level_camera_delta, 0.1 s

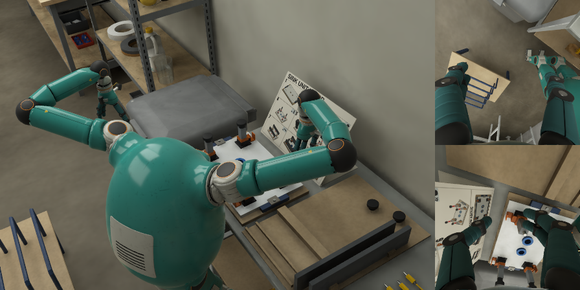R 219 1110 1252, 0 100 0, -66 0 -75, 53, tips 0 -36 145, 12 34 147, -12 34 147. L -526 1083 1515, 0 100 0, 84 0 -54, 126, tips 0 75 145, 12 -74 147, -12 -74 147. Base. Camera 2158, -6 64 77, 100 9 0

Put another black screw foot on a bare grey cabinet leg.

R558499470500495499501t500499500i500500500m500500500 L500499500500500500500 B500500500
